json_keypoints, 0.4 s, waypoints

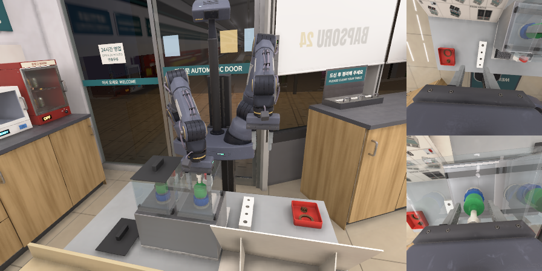R 560 56 972, 1 0 -100, 0 -100 0, 64. L 454 276 1102, 0 0 -100, -1 -100 0, 44. Base. Camera 1234 289 1460, -89 -27 -37, -26 96 -7
{"right": {"points": [559.1, 55.8, 1091.7, 559.8, 98.1, 971.9, 560.1, 14.2, 971.6]}, "left": {"points": [454.7, 276.6, 1221.9, 454.2, 244.5, 1102.0, 454.6, 308.1, 1101.8]}, "base": [0.0, 0.0, 0.000]}

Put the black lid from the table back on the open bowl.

{"right": {"points": [560.2, 50.5, 1176.8, 560.6, 92.6, 1056.9, 560.9, 8.7, 1056.8]}, "left": {"points": [454.5, 276.5, 1221.8, 454.0, 244.4, 1101.9, 454.4, 308.1, 1101.7]}}
